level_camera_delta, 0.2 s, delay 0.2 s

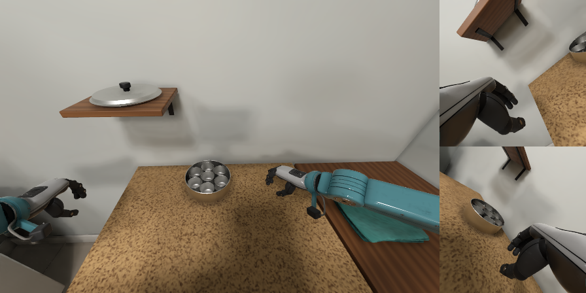R 196 437 364, -18 95 27, -53 -32 78, 31, tips 15 24 125, 21 70 126, 4 70 126. L -404 383 262, -5 95 30, 17 30 -94, 31, tips 15 -24 124, 21 -70 126, 4 -70 125. Base. Head -3 35. Camera 1324, 0 58 81, 100 0 0

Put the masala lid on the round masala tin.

R500500500t500501500i500500500m500500500 L512431503499503500504t500502500i500498500m500498500 E500500
